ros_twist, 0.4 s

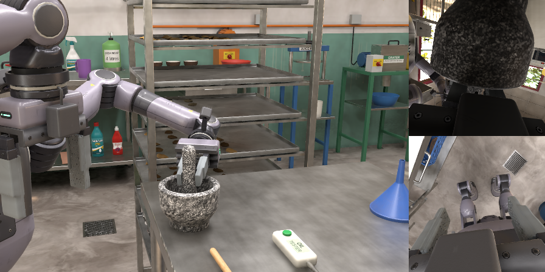R 340 25 221, 0 0 -100, 0 -100 0, 94. L 304 420 105, 32 -91 -25, 94 33 0, 28. Camera 765 -331 436, -48 84 -26, 87 49 0

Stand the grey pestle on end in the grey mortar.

right_twist: {linear: {x: 0.000, y: 0.000, z: 0.000}, angular: {x: 0.00, y: 0.00, z: 0.00}}
right_gripper: {position: 0.094}
left_twist: {linear: {x: 0.000, y: 0.000, z: 0.000}, angular: {x: 0.00, y: 0.00, z: 0.00}}
left_gripper: {position: 0.052}
